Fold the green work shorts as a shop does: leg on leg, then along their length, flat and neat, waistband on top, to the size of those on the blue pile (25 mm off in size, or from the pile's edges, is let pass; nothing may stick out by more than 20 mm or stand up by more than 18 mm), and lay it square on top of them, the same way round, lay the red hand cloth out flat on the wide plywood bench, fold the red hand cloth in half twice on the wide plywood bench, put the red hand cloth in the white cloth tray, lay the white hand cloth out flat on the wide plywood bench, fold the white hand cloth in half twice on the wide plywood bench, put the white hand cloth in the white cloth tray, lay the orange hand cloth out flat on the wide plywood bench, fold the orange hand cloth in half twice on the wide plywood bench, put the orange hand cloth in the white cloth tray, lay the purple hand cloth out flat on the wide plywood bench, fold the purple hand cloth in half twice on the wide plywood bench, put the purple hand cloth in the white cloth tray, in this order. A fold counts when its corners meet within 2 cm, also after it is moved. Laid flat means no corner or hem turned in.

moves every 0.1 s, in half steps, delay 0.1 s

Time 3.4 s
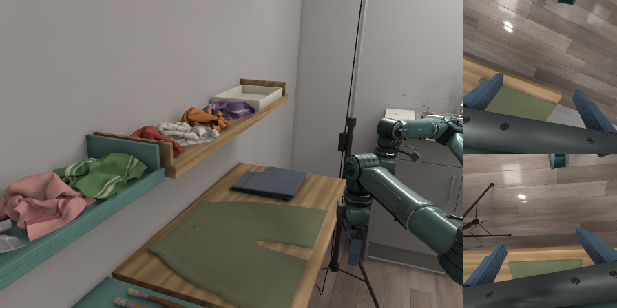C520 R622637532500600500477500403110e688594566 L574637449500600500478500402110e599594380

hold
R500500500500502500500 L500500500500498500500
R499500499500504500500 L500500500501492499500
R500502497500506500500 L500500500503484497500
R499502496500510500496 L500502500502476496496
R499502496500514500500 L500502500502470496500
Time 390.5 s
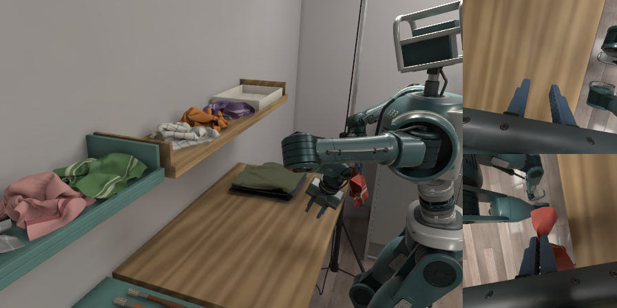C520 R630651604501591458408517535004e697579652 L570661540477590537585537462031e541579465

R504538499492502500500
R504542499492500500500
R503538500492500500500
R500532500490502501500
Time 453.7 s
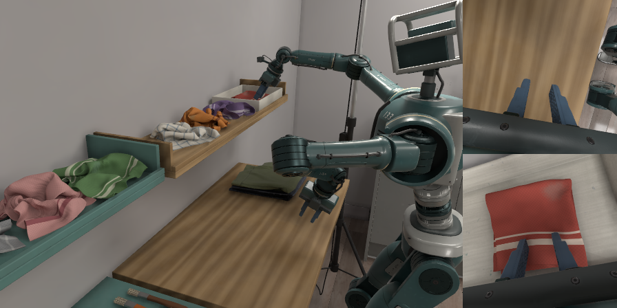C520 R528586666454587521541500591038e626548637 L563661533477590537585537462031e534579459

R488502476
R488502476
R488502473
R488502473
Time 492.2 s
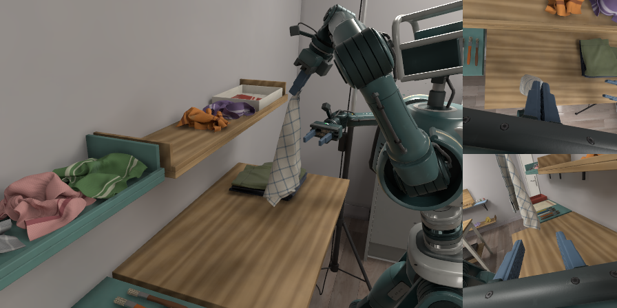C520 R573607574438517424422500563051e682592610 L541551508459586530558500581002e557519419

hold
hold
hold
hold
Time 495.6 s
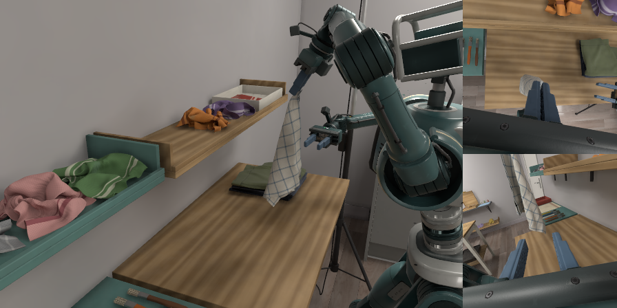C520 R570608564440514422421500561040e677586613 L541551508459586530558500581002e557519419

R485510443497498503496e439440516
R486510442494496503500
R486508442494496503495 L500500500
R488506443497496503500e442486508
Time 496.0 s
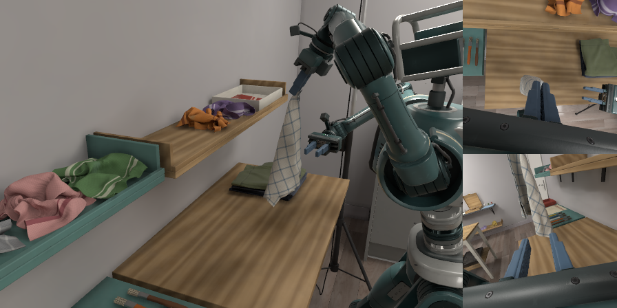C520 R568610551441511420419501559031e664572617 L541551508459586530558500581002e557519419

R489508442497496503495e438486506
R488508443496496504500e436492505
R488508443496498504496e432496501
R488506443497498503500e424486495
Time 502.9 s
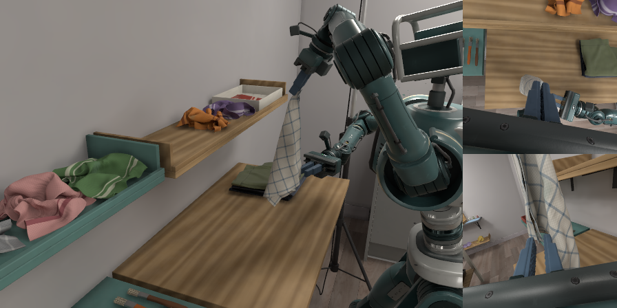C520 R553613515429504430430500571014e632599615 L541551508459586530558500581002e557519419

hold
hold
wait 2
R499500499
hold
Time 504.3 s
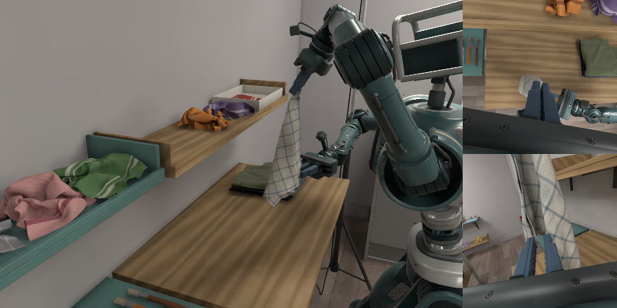C520 R550612512429504430430500572014e627598614 L541551508459586530558500581002e557519419

R493500490500500500493
R492500488
R493502487500500500510
R492502488
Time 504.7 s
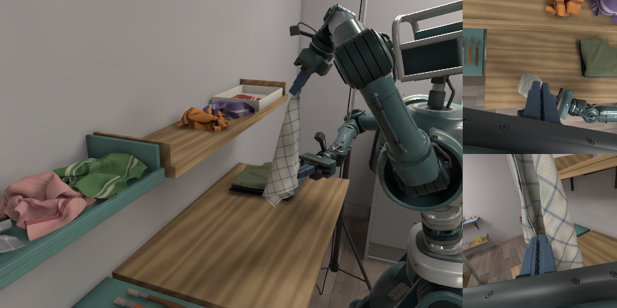C520 R549612510429504430430500571003e624598613 L541551508459586530558500581002e557519419

R495500491
R497500494
R497500497
hold
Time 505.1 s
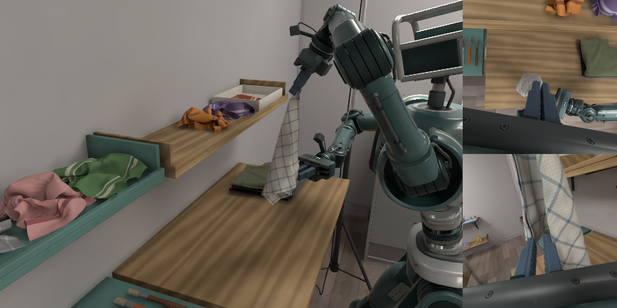C520 R547613508429504430430500572013e621598612 L541551508459586530558500581002e557519419

hold
hold
hold
hold
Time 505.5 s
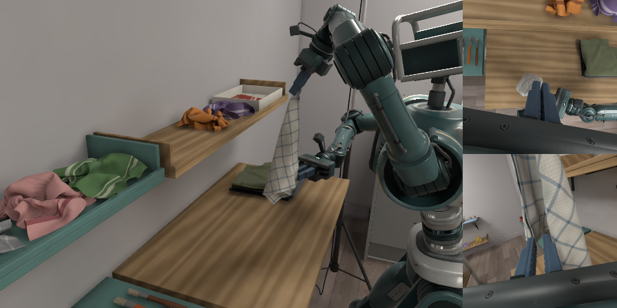C520 R547613508429504430430500572013e621598612 L541551508459586530558500581002e557519419

hold
hold
hold
hold
hold
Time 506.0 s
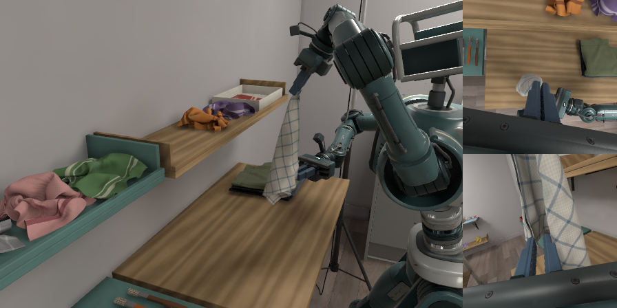C520 R547613508429504430430500572013e621598612 L541551508459586530558500581002e557519419

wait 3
R501502499
R501504499
R501504499
R500504500
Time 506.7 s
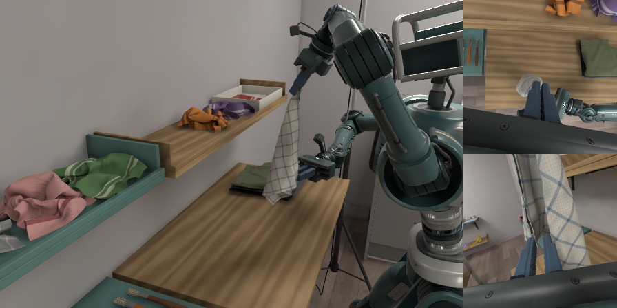C520 R548613508429504430430500572013e621599612 L541551508459586530558500581002e557519419

R500506497
R500506497
R501506499
hold
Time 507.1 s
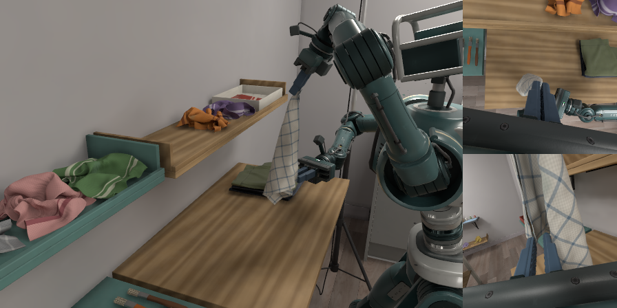C520 R548614508429504430430500572013e621600612 L541551508459586530558500581002e557519419

R500502500
hold
hold
hold
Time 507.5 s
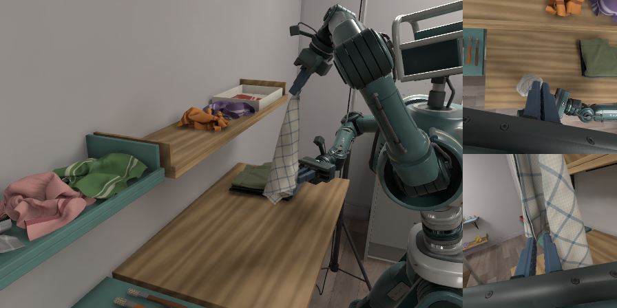C520 R548615508429504430430500572013e621600612 L541551508459586530558500581002e557519419

hold
hold
hold
hold
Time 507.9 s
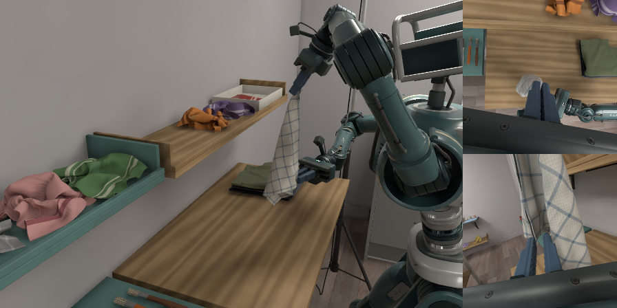C520 R548615508429504430430500572013e621600612 L541551508459586530558500581002e557519419

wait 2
R500502500
R501504501
R503506503
R503508503
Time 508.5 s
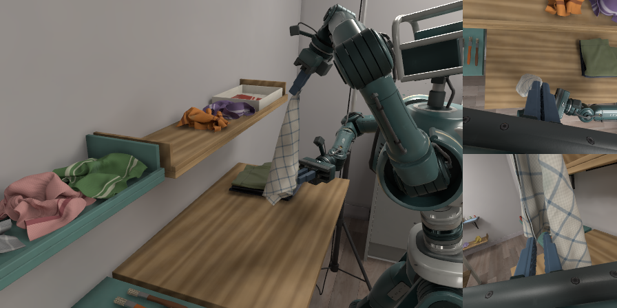C520 R548615508429504430430500572013e621600612 L541551508459586530558500581002e557519419

R501510501
R501510501
R501510501
R501512501
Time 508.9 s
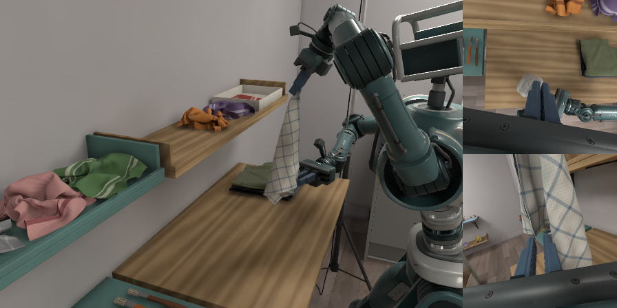C520 R548617508429504430430500571013e622602612 L541551508459586530558500581002e557519419

R500512500
R499510501
R500506500
R500504500
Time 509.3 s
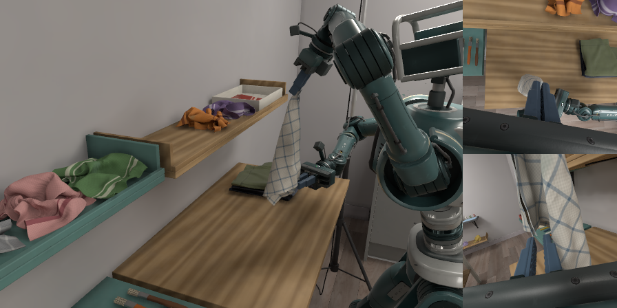C520 R548620508429504430430500572013e623605611 L541551508459586530558500581002e557519419

hold
hold
hold
hold
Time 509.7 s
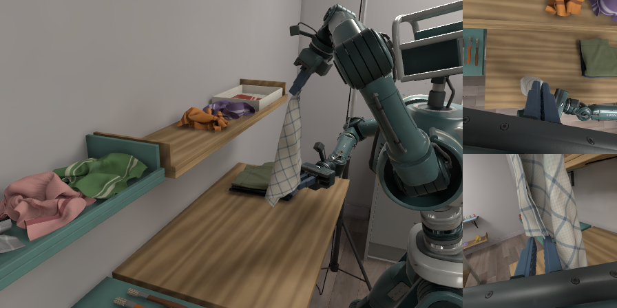C520 R548620508429504430430500572013e624605611 L541551508459586530558500581002e557519419

hold
hold
hold
hold
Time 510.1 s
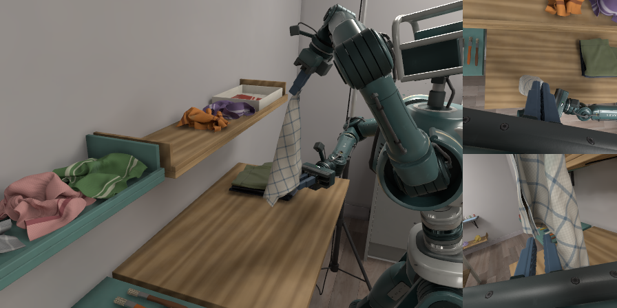C520 R548620508429504430430500571013e624605611 L541551508459586530558500581002e557519419

hold
hold
hold
hold
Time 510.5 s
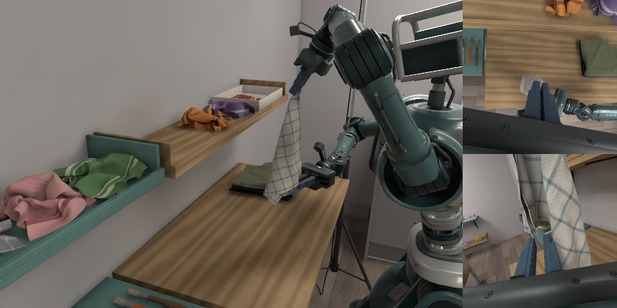C520 R548620508429504430430500571013e624605611 L541551508459586530558500581002e557519419

hold
hold
hold
hold
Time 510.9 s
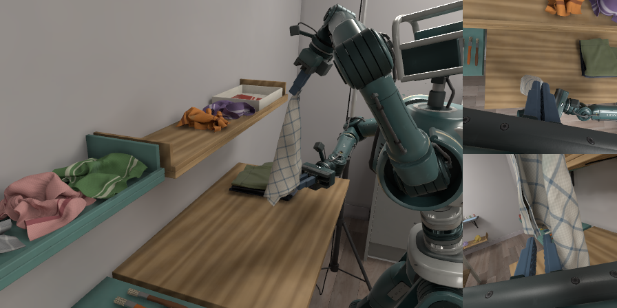C520 R548620508429504430430500571013e624605611 L541551508459586530558500581002e557519419

hold
hold
hold
hold
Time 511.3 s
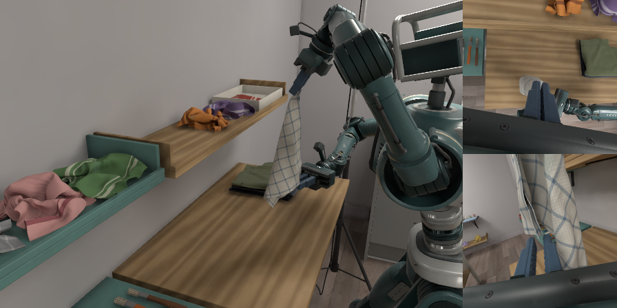C520 R548620508429504430430500571013e624605611 L541551508459586530558500581002e557519419

hold
hold
hold
hold
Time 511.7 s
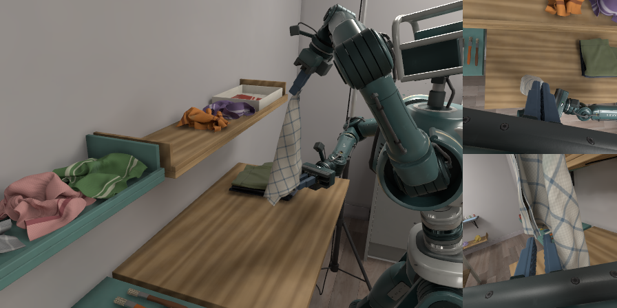C520 R548620508429504430430500571013e624605611 L541551508459586530558500581002e557519419

hold
hold
hold
hold
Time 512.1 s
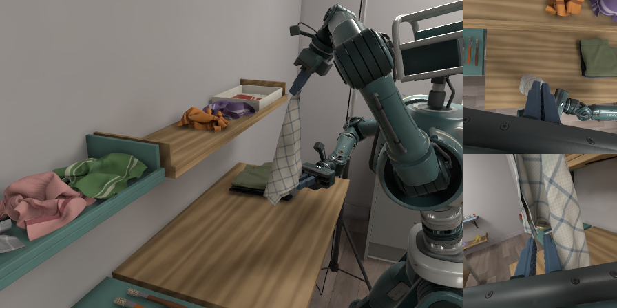C520 R548620508429504430430500571013e624605611 L541551508459586530558500581002e557519419

hold
hold
hold
hold
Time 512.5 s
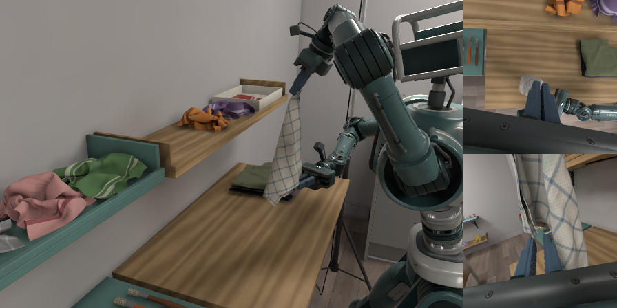C520 R548620508429504430430500571013e624605611 L541551508459586530558500581002e557519419

hold
hold
hold
hold
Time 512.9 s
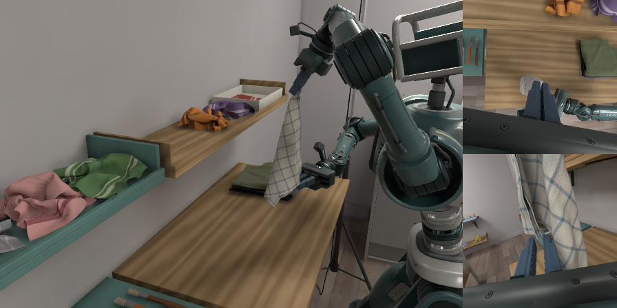C520 R548620508429504430430500571013e624605611 L541551508459586530558500581002e557519419

hold
hold
hold
hold
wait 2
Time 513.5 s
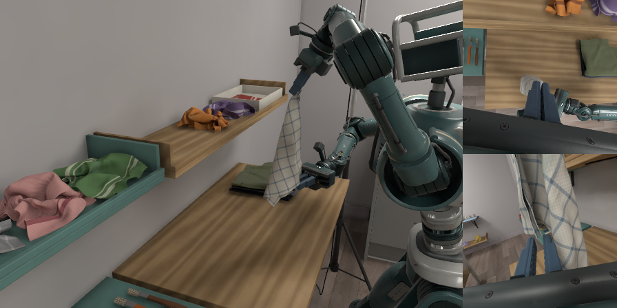C520 R548620508429504430430500571013e624605611 L541551508459586530558500581002e557519419

hold
hold
hold
hold
